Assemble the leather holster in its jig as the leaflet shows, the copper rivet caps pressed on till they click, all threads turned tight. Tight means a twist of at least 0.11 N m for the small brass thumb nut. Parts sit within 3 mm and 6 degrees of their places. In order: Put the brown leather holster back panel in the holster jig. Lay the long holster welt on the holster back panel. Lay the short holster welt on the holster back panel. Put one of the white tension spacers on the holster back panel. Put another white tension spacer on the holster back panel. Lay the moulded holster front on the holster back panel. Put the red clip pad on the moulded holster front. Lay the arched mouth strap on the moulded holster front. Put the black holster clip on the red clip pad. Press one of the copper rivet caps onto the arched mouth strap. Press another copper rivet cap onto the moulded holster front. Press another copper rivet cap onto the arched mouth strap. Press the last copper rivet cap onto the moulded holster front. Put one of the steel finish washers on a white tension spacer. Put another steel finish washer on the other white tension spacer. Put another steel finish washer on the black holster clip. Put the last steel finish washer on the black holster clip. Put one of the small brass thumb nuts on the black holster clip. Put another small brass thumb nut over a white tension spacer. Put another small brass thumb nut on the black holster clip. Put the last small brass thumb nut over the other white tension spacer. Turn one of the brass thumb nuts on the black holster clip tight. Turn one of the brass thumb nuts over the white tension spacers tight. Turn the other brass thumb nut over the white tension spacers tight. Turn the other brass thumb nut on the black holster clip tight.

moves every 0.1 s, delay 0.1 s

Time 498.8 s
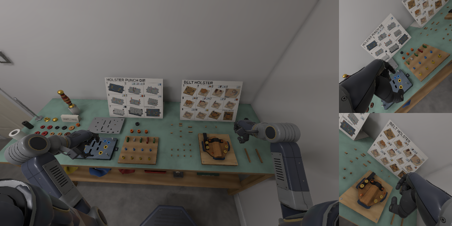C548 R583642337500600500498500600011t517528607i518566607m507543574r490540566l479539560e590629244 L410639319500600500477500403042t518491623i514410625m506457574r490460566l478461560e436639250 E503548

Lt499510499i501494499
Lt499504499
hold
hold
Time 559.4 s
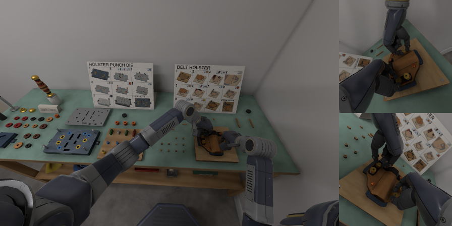C548 R568653330499600500506500600001t515536623i516560624m506544568r490541560l479541554e556640237 L543652345499600500400499496000t515463623i516438624m507457568r490459560l479460555e457616301 E503548

R501499498500541500500t502499500i500501500r500500502 L500499498500540500500t498504500i500501499r500500502
R501499498500521500500 L500499498499520500500t499503500
R502499498500489499500 L499500498500489500500
R499499497500467500500l501499500 L497500498500468500500
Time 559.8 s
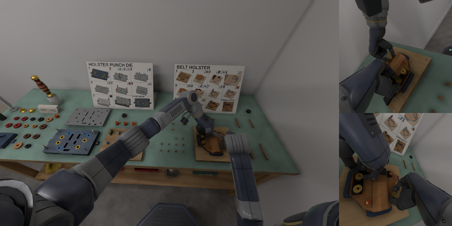C548 R568653329499600500557501582004t516533624i517563624m506543570r490541561l478540555e560639239 L543652344500600500411500546004t514466623i515437624m507457570r490460562l479460556e466604307 E503548

R498499498501456500500 L497498498500457499500
R498500499501449500500t499498501i499503501m500500503r500500502l500499502 L499499498500452500500t502503501i500497501m499500503r500500503l500501502e483532475
R500500500501447500500t499504499i499498499m500500504r500500504l500499504 L501499499500450500500t502496499i500502500l500501503
R502499499500447500500t500511497i501491498m500501500r499500500l500500501 L501499500500449500500t502489497i501509498m500499500r499500500l501500500
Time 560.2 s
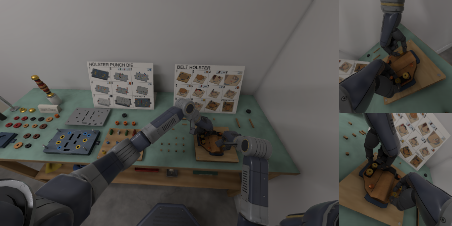C548 R568653330500600499498501600005t516533624i516564624m506543570r491541562l479539556e560639238 L543652344500600500401500488005t514467623i516436624m507457571r490460563l478460556e457618299 E503548

R501498499500468501500t501517494i502485495m500500497r499500497l501501498 L500499500501469500500t502483495i502515496m500500497r500500497l501499498
R499499500501511501500r500500497 L500499499501511500500i502512496r500500497
R498499500501543500500t499515495i502487496m500500497r500500497l501501498 L500500499500542500500t504483494i502511496m500500497r500500497l500500498
R499498500500553500500m500500497r500500497l500500498 L500500499499551500500m500500497r500500497l500500498
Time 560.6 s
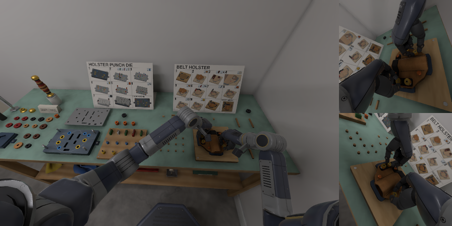C548 R568653330500600500463501593001t517536623i516561624m507544570r490541562l479540556e572637239 L542652345500600500411500454002t514465623i516440624m506457570r490460562l479460556e455622295 E503548

R500499500500553500500t501515495i501488496m500500497l500500498 L500499499499550500500t503484495i502513496m500500497l500499498
R501499499501548500500t503516495m500500497r500501497l500500498 L500499498500546500500t502486495m500500497r500499497l500499498
R501499498500543499500t505517494i501487495m500500497l500501498e520498507 L500499498500542500500t501487496i502515495m500500497l500499498
R503499498500534499500 L500499497500532499500
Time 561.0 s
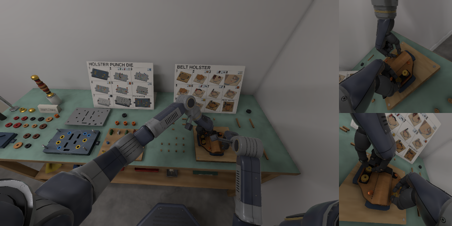C548 R568653329499600500538501593000t515537623i517560624m507544566r490541559l479540553e553640237 L543652345499600500404499527000t515462623i516437625m506456566r490459559l479459553e462610305 E503548

R504499498500518499500t503513496i501487496m500501498r500501498l500501499 L499499497500515500500t501488496m500499498r500499498l500499498
L498499497500504500500
Lt502488496i502513496m500499499r499499499
R503499497500501500500t503512496i500491497r499501499l500500499 L498500498t502489496r499499500
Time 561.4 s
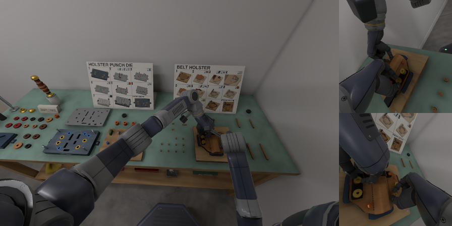C548 R567653330500600500564500577000t515537624i517560624m507545563r490542556l478541552e561639240 L543652344501600500416501554001t515463623i515438624m507456563r490458556l478458551e468603308 E503548

Rt503508497i500494498 Li502512496
Rt504505498i500497499 Lt502490497
Rt502503499i500498499 Lt501494498i501507498
R502500497500499499500t499501500i500499500 L498500498500498501500t500499500i500501500
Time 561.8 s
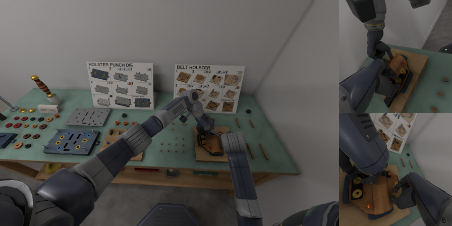C548 R568653330499600500564500577001t515536624i516560624m507545563r489543555l478541551e561639240 L543652344501600500416501554001t515463623i515438625m507455563r490458556l478458551e469602308 E503548

R501501496499490500500t499500500i500501500 L498500498500490501500t500501500i500498500
R501501496499475500500t499499500i500502500 L498500498501475501500t500502500i500498500
R501500497500463500500t499498500i500502500 L498500498500464501500
R500499499500455500500 L499500499500457500500i500499500
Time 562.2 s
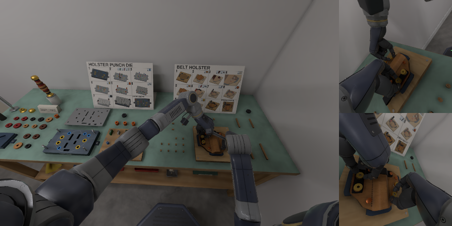C548 R568653329499600499549501587004t516534624i516563625m507545563r489543555l478541551e555640238 L543652344500600500407500538005t514466624i515436625m507455563r490457556l478458551e464608306 E503548

R499500500501449500500t500498500i499503500m500499503r501499502l501499502e532499503 L500500500501452500500t501501501i500498501m500501503r500501502l500501502
R500500499501447500500t500504499i499498500m500499511r501498510l501498509 L500499500501449500500i500503501m500501511r500502510l501503509
R500500499501446501500t501512497i501490498m500499507r500498507l501498506 L500499499500449500500
R500499499500470501500t501519494i502483495m500500501r500500502l500500501 L500499499500472499500t501496499i500503499
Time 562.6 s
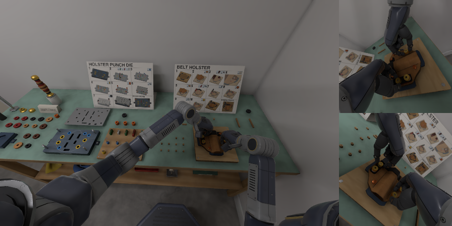C548 R568653330501600499478501597006t515533624i516566625m507543567r490541559l478540554e565639239 L543652345499600500405499468007t514467624i515434626m507457567r490459560l478460554e456620297 E503548

R500499500501513501500t501518494r500500497l501501498 L500499499501513500500t501500500i500502500
R498499500501542500500t499517494i502486495m500500497l501501498 L499499500501540500500i500501500
R499499500500552500500t499516495i502487496m500500497r500500497l501501498 L498499501500550500500
R501499500500553500500t501510497i501492498m500500498r500500499l500500499 L499500501500551500500t500503499i499497499
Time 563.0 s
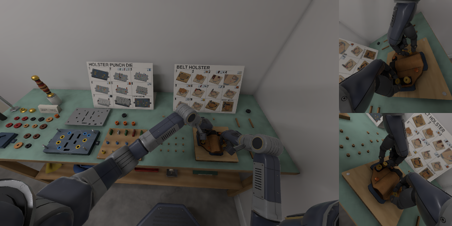C548 R568653330500600500481500598001t515536624i516560624m507544568r490541560l479540555e562639239 L543652344500600500404500472006t515468625i515437626m507456574r490459566l479461560e455620298 E503548

R502499500500548499500t503502499i499499499m500500501r500500501l500500501 L500500499500546499500i500498499
R502499498500543499500t504499500i499502500 L501499498500542500500t500503500i500498499
R503499498500525499500t504498500i499503500m500500502 L501498498500525500500
R503499498500492500500 L500498498500492500500
